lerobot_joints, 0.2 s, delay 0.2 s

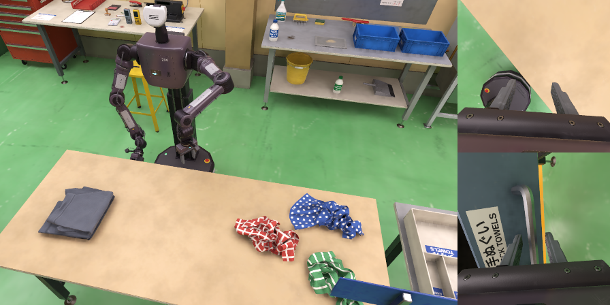R joints 26 20 -119 47 51 -35 -1, 453 -174 626, 87 0 -50, -50 -1 -87, 38. L joints 99 43 -115 85 -71 8 2, 536 263 951, 0 -1 -100, 77 -64 1, 59. Torso joints 793. Base. Camera 1647 706 2217, -68 -13 -72, -20 98 1
{"right_j1.pos": 26.0, "right_j2.pos": 19.7, "right_j3.pos": -118.5, "right_j4.pos": 46.9, "right_j5.pos": 50.9, "right_j6.pos": -35.5, "right_j7.pos": -0.7, "right_grip.pos": 35, "left_j1.pos": 98.9, "left_j2.pos": 42.7, "left_j3.pos": -114.7, "left_j4.pos": 85.2, "left_j5.pos": -71.3, "left_j6.pos": 7.9, "left_j7.pos": 2.3, "left_grip.pos": 54, "t1.pos": 793.1, "forward.pos": 0.0, "left.pos": 0.0, "turn_left.pos": 0.0}

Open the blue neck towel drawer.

{"right_j1.pos": 26.1, "right_j2.pos": 19.9, "right_j3.pos": -118.5, "right_j4.pos": 47.2, "right_j5.pos": 50.8, "right_j6.pos": -35.5, "right_j7.pos": -0.8, "right_grip.pos": 0, "left_j1.pos": 98.9, "left_j2.pos": 42.7, "left_j3.pos": -114.7, "left_j4.pos": 85.2, "left_j5.pos": -71.3, "left_j6.pos": 8.0, "left_j7.pos": 2.3, "left_grip.pos": 54, "t1.pos": 793.1, "forward.pos": 0.0, "left.pos": 0.0, "turn_left.pos": 0.0}
